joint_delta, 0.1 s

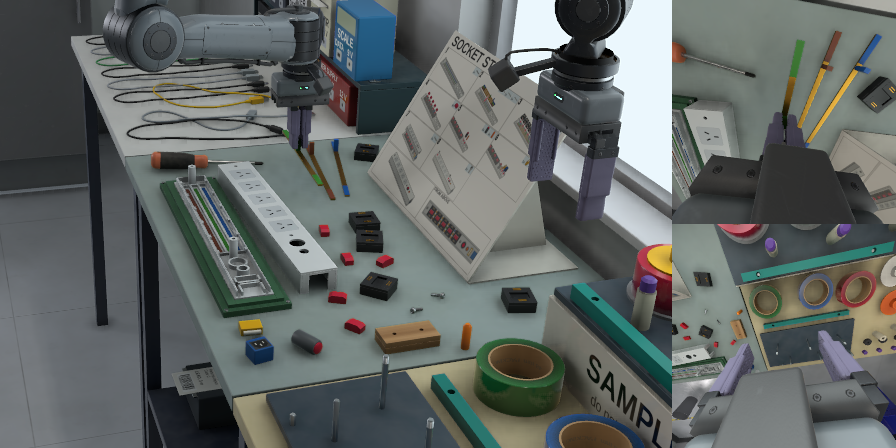R joints -36 122 5 125 -48 3 138, 346 -407 314, 0 0 -100, 0 -100 0, 94. L joints -11 -7 17 100 46 -86 22, 305 375 66, 0 0 -100, 100 -6 0, 8. Torso joints 638. Base. Camera -280 -1317 786, 33 83 -44, 94 -34 5

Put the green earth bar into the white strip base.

R500500501500500500500500 L430525440585475463455492 B500500500
